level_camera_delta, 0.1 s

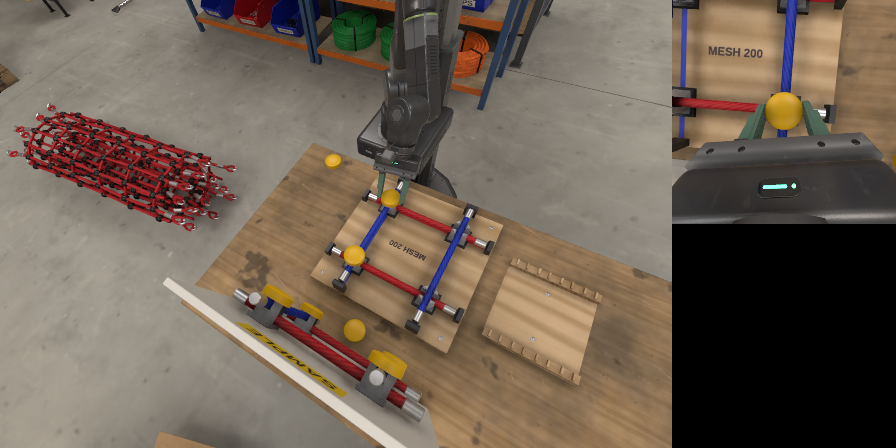R 62 741 521, -18 89 -41, -92 0 39, 52. Base. Camera 817, -10 85 51, 99 12 0

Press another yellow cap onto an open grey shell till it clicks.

R500496501500500500484 B500500500
